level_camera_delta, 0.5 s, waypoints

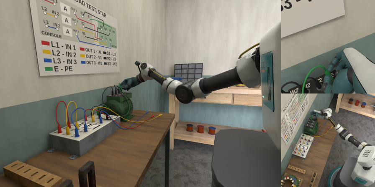R -138 126 923, -69 60 -41, -54 -4 84, 1, tips 18 35 106, 19 57 108, 7 45 63, -10 43 56, -22 42 51. Base. Camera 306, 0 17 99, 100 2 0

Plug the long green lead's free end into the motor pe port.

R506506502500500500499t502512493i502489493m500500500r500500500l500500500 B500500500
